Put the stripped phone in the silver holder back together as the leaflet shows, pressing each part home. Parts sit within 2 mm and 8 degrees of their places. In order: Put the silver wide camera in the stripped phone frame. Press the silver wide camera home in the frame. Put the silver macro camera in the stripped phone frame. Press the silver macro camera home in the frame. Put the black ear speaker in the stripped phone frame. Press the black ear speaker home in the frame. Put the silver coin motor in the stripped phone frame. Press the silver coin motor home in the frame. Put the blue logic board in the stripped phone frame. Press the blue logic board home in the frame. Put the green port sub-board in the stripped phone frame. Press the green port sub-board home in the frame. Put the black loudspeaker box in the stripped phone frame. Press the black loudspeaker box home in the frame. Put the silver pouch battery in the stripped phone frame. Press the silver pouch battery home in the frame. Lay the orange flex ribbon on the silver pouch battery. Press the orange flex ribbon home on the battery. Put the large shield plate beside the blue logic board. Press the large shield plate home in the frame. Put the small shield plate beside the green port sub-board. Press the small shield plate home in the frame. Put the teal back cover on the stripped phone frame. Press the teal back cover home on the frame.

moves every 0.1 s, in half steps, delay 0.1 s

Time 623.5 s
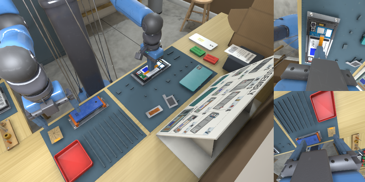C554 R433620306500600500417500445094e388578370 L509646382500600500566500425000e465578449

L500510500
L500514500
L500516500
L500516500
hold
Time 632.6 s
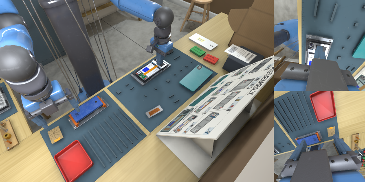C554 R433620306500600500417500445094e388578370 L520646392500600499566499425000e463578448

L499488496502500499537
L497470478
L493458454500504500500
L488468426498506501500
L483486405498508501500
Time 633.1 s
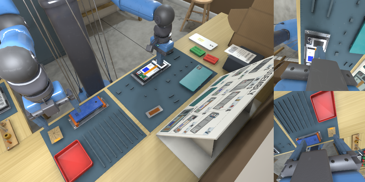C554 R433620306500600500417500445094e388578370 L519641387500600500565500424003e466579446

L484496394500508500500
L485500393501508502500
L485500393501508502500
L485500393498508501500
L484498394498508501500
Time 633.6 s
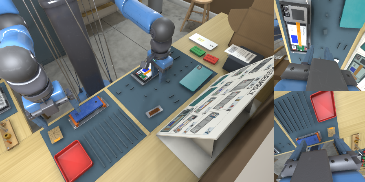C554 R433620306500600500417500445094e388578370 L515639359500600501559501419037e477578429

L482498394498508501500
L484502394498508501500
L484510402500508500500
L490528434500506500500
L497542472
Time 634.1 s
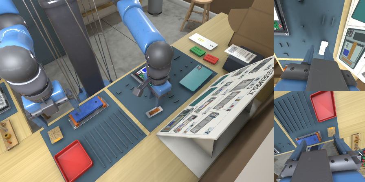C554 R433620306500600500417500445094e388578370 L510640330500600501553501415037e483570405

L498530494
hold
L501498502
hold
hold
